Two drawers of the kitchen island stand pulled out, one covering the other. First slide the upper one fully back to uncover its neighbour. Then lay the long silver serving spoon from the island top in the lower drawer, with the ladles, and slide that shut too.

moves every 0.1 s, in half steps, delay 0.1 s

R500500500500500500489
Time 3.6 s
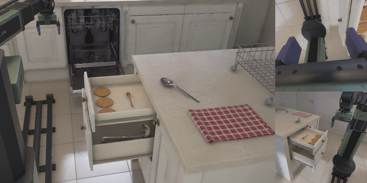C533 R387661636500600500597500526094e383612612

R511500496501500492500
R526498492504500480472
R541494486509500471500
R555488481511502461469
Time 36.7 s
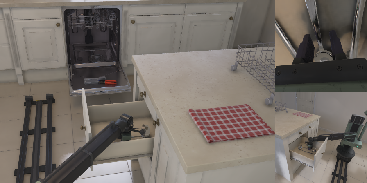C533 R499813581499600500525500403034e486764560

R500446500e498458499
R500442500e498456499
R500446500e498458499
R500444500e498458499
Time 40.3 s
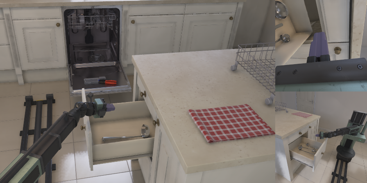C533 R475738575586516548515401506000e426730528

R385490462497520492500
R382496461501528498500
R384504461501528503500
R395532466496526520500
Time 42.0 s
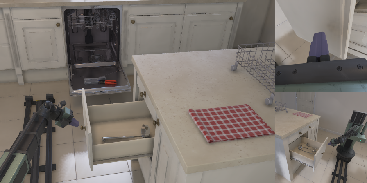C533 R434761562575564518562423515000e397730529

R555500514
R552500512
R555500514
R565500516
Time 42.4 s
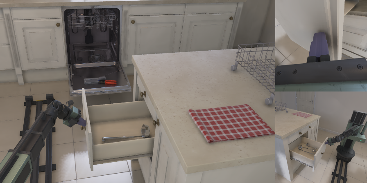C533 R444761565574564518562423515000e404730531

R577500519
R585500520
R591500521
R593500522
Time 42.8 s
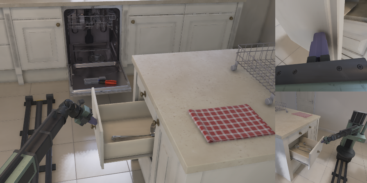C533 R463761569574564518562423515000e422730537

R595500523
R595498523
R596498521
R596498521
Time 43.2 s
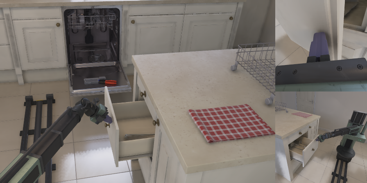C533 R481761574574564518562423515000e436730541

R596498521
R596498521
R594498520
R590498520
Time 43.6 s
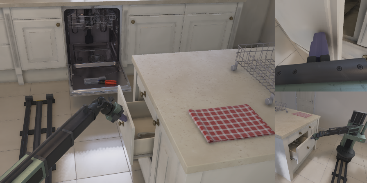C533 R504761579574564518562423515000e459730548

R580498518
R568498515
R556498512
R549498509
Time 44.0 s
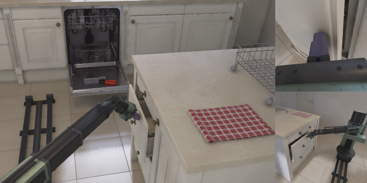C533 R521761583575564518562423515000e473730553

R539498506
R531498505
R524498504
R515500505
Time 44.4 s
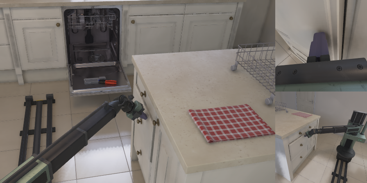C533 R529761585575564518562423515000e480730555

R507500503
hold
hold
R472500494500500500521
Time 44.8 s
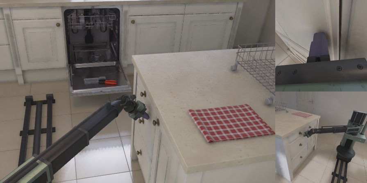C533 R531761585575564518562423515000e481730555

R440500487500500500540
R414498481500500500540
R409500479500500500540
R417500480500500500540
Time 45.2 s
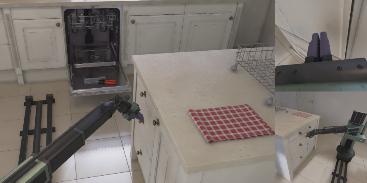C533 R516761582575564518562423515018e465730550

R438500486500500500540
R466500493500500500531
hold
hold
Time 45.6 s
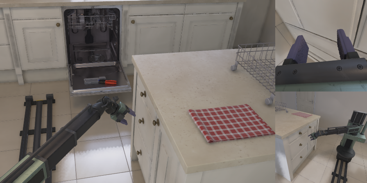C533 R505761579575564518562423515070e458730548

hold
hold
hold
hold
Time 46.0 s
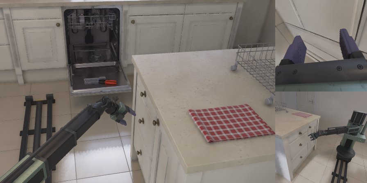C533 R505761579575564518562423515070e458730548

hold
hold
hold
hold
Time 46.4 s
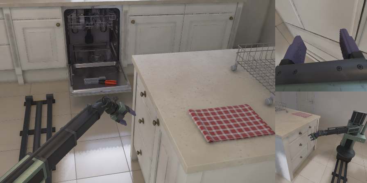C533 R505761579575564518562423515070e458730548

done
